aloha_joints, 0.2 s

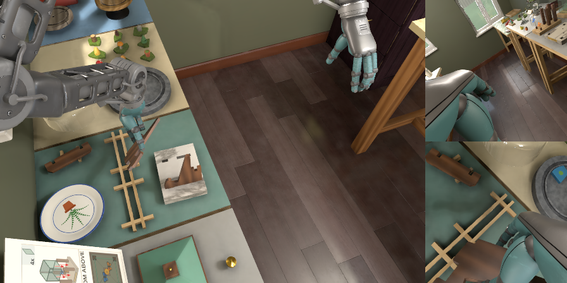R joints 10 66 -99 124 4 -62 -57, 62 -306 93, 48 -39 -79, -70 37 -61, 37, tips 16 11 124, 15 82 125, 6 45 63, -10 43 56. L joints 19 15 -34 99 32 -65 -6, 516 19 268, 0 -10 -100, -72 69 -7, 96, tips 15 12 123, 21 -106 124, 4 -106 125, -13 -107 122. Torso joints 750. Base. Camera 481 -668 837, -25 51 -82, 90 43 -1
[0.325, 0.270, -0.601, 1.725, 0.558, -1.130, -0.108, 1.00, 0.015, 0.012, 0.123, 0.021, -0.106, 0.124, 0.004, -0.106, 0.125, -0.013, -0.107, 0.122, 0.167, 1.159, -1.727, 2.156, 0.077, -1.081, -0.988, 0.39, 0.016, 0.011, 0.124, 0.015, 0.082, 0.125, 0.006, 0.045, 0.063, -0.010, 0.043, 0.056, 0.750, 0.000, 0.000, 0.000]

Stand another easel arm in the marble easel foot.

[0.325, 0.270, -0.601, 1.725, 0.558, -1.131, -0.107, 1.00, 0.015, 0.012, 0.123, 0.021, -0.106, 0.124, 0.004, -0.106, 0.125, -0.013, -0.107, 0.122, 0.143, 1.194, -1.685, 2.178, 0.017, -1.007, -0.836, 0.23, 0.016, 0.031, 0.122, 0.016, 0.063, 0.123, 0.006, 0.045, 0.063, -0.010, 0.042, 0.056, 0.750, 0.000, 0.000, 0.000]
